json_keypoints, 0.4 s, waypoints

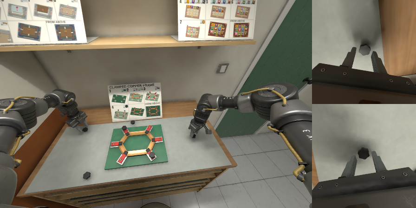R 581 -214 54, 0 0 -100, -64 77 0, 43. L 550 589 53, -1 0 -100, 97 -25 0, 43. Base. Camera 134 9 688, 76 8 -65, 10 -99 0
{"right": {"points": [581.6, -213.7, 173.6, 601.3, -237.9, 53.6, 561.2, -189.7, 53.7]}, "left": {"points": [550.6, 589.6, 173.1, 580.3, 581.6, 53.0, 519.5, 597.3, 53.3]}, "base": [0.0, 0.0, 0.000]}

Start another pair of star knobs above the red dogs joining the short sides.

{"right": {"points": [582.3, -214.2, 151.8, 602.1, -238.4, 31.8, 562.0, -190.2, 31.8]}, "left": {"points": [553.0, 590.4, 151.8, 582.3, 580.8, 31.7, 522.4, 599.6, 32.0]}}
